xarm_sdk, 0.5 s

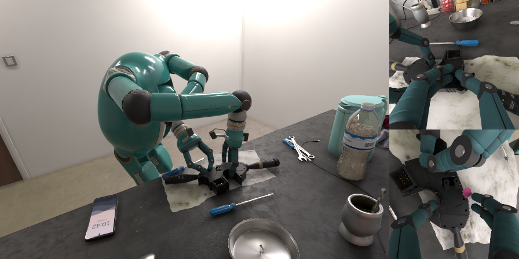R 485 -325 39, -14 -6 -99, -32 95 -1, 66, tips 0 -42 146, 12 40 147, -12 41 147. L 414 -374 55, 66 -51 -55, -70 -68 -21, 3, tips 0 10 146, 12 -10 146, -12 -10 146. Camera 582 -973 493, -28 86 -42, 96 28 -8
right.set_servo_cartesian([485.4, -325.0, 38.8, -179.5, -8.7, -161.3])
right.set_gripper_position(443)
right.move_thumb(0.0, -42.2, 145.9)
right.move_index(11.5, 40.5, 146.8)
right.move_middle(-11.5, 40.8, 146.6)
left.set_servo_cartesian([414.1, -373.9, 54.8, -158.8, -53.8, -63.5])
left.set_gripper_position(20)
left.move_thumb(0.0, 10.5, 145.9)
left.move_index(11.5, -9.5, 146.3)
left.move_middle(-11.5, -9.7, 146.3)

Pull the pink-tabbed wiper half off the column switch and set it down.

right.set_servo_cartesian([484.2, -325.9, 26.4, -179.5, -8.7, -160.9])
right.set_gripper_position(446)
right.move_thumb(0.0, -42.5, 145.9)
right.move_index(11.5, 40.8, 146.8)
right.move_middle(-11.5, 41.1, 146.6)
left.set_servo_cartesian([413.6, -373.3, 48.4, -159.7, -53.4, -62.7])
left.set_gripper_position(19)
left.move_index(11.5, -9.6, 146.2)
left.move_middle(-11.5, -8.7, 146.6)
